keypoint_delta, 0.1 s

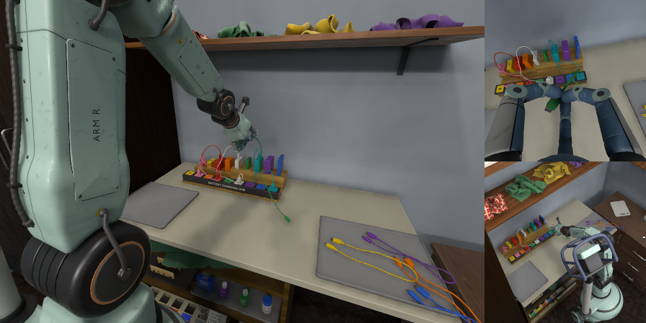R 15 240 747, 33 63 70, 57 46 -68, 4, tips 0 -14 132, 0 2 133, -12 7 132. Base. Camera 551, 0 40 92, 100 0 0

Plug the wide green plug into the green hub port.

R479529523497491506496485515t500504498i496496496m503498498 B500500500
